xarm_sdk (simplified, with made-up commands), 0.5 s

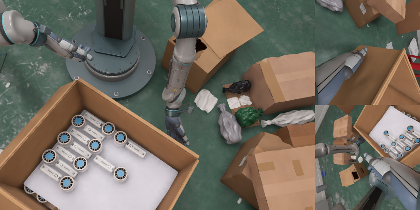R 392 -6 802, -81 55 -22, 45 33 -83, 0, tips 64 96 80, 23 89 110, 5 93 116, -14 87 111, -33 77 96. L 606 353 459, 96 -20 -19, 5 -54 84, 26, tips 56 -104 74, 27 -140 93, 5 -150 97, -17 -142 92, -39 -120 81. Camera 893 175 1551, -39 9 -92, -13 98 14
right.set_servo_cartesian([391.7, -6.0, 801.9, -104.7, -30.4, 63.4])
right.set_gripper_position(0)
right.move_thumb(64.5, 95.9, 79.7)
right.move_index(23.5, 88.5, 109.9)
right.move_middle(4.6, 93.0, 115.6)
right.move_ring(-13.8, 86.7, 110.6)
right.move_little(-32.9, 76.6, 96.1)
left.set_servo_cartesian([605.8, 352.7, 458.8, 102.8, -30.6, 71.6])
left.set_gripper_position(240)
left.move_thumb(55.9, -103.6, 74.3)
left.move_index(26.6, -140.0, 92.7)
left.move_middle(4.5, -149.8, 96.7)
left.move_ring(-17.0, -142.2, 92.1)
left.move_little(-39.1, -120.0, 81.3)

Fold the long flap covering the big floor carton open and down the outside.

right.set_servo_cartesian([390.8, -5.5, 801.8, -104.6, -30.4, 63.4])
right.move_middle(4.5, 93.3, 116.2)
right.move_ring(-13.9, 87.0, 110.8)
right.move_little(-32.7, 76.1, 96.3)
left.set_servo_cartesian([622.5, 344.0, 454.5, 102.9, -30.7, 71.4])
left.set_gripper_position(239)
left.move_thumb(55.8, -103.4, 74.7)
left.move_middle(4.0, -150.3, 96.6)
left.move_ring(-17.3, -141.3, 92.8)
left.move_little(-38.6, -120.2, 81.1)
